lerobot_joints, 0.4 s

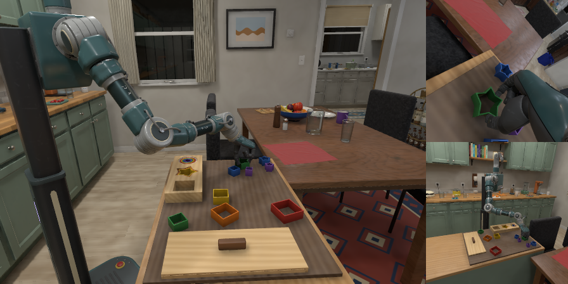R joints 14 30 -11 79 11 -57 34, 575 -353 45, 0 0 -100, 91 -41 0, 23, tips 15 20 124, 15 72 125, 7 43 74, -10 40 66, -21 39 59. Torso joints 845. Base. Camera -205 -971 492, 65 68 -34, 72 -70 -2
{"j1.pos": 14.1, "j2.pos": 29.8, "j3.pos": -10.7, "j4.pos": 79.2, "j5.pos": 11.4, "j6.pos": -57.1, "j7.pos": 33.6, "grip.pos": 24, "thumb_x.pos": 15.1, "thumb_y.pos": 19.5, "thumb_z.pos": 124.3, "index_x.pos": 15.0, "index_y.pos": 72.2, "index_z.pos": 125.3, "middle_x.pos": 6.7, "middle_y.pos": 43.3, "middle_z.pos": 73.7, "ring_x.pos": -9.8, "ring_y.pos": 39.9, "ring_z.pos": 65.5, "little_x.pos": -21.3, "little_y.pos": 38.9, "little_z.pos": 59.3, "t1.pos": 844.9, "forward.pos": 0.0, "left.pos": 0.0, "turn_left.pos": 0.0}

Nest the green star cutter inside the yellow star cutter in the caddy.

{"j1.pos": 14.0, "j2.pos": 30.0, "j3.pos": -10.6, "j4.pos": 79.8, "j5.pos": 11.5, "j6.pos": -57.6, "j7.pos": 33.6, "grip.pos": 7, "thumb_x.pos": 15.9, "thumb_y.pos": 30.5, "thumb_z.pos": 122.5, "index_x.pos": 16.6, "index_y.pos": 60.6, "index_z.pos": 123.1, "middle_x.pos": 6.7, "middle_y.pos": 43.3, "middle_z.pos": 68.5, "ring_x.pos": -9.7, "ring_y.pos": 39.9, "ring_z.pos": 60.3, "little_x.pos": -20.3, "little_y.pos": 39.4, "little_z.pos": 55.5, "t1.pos": 844.9, "forward.pos": 0.1, "left.pos": 0.0, "turn_left.pos": 0.0}
